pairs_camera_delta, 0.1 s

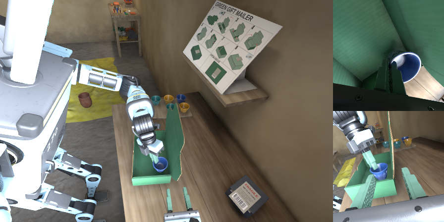R 37 294 587, -12 -59 80, 99 -4 12, 50. L -52 222 740, 18 83 53, 78 21 -59, 3. Base. Camera 1553, 6 -72 -69

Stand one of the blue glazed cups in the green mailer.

R: position x=+0 y=+1 z=+0 | L: position x=+0 y=+15 z=+15 rotation rx=-0.1 ry=+0.0 rz=+0.0 grip=-3 | base forward=+0 left=+0 turn_left=+0.0
